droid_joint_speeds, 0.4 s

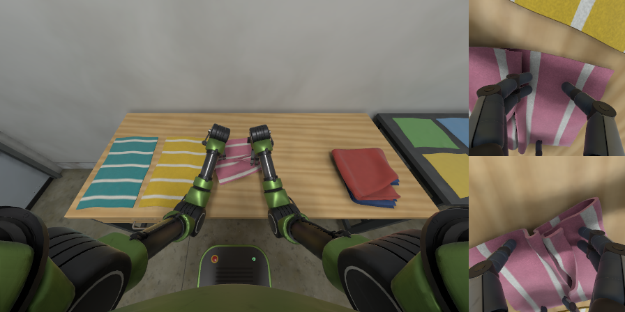R joints -14 20 95 -11 -81 -163, 615 -109 823, -7 1 -100, -99 9 7, 97, tips 0 -58 146, 12 56 147, -12 56 147. L joints -18 22 92 -20 -80 -150, 629 78 830, 0 -1 -100, 97 24 0, 45, tips 0 32 145, 12 -31 147, -12 -30 146. Torso joints 538. Base. Head 0 54. Camera 107 0 1534, 58 0 -81, 0 -100 0

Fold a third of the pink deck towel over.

[-0.01, -0.07, 0.10, 0.03, 0.01, -0.06, 0.05, 0.000, -0.035, 0.000, 0.000, 0.021, 0.000, 0.000, 0.021, 0.000, 0.00, 0.00, 0.00, 0.00, 0.00, 0.00, 0.64, 0.000, 0.000, 0.000, 0.000, 0.000, 0.000, 0.000, 0.000, 0.000, 0.000, 0.000, 0.000, 0.000, 0.00, 0.00]
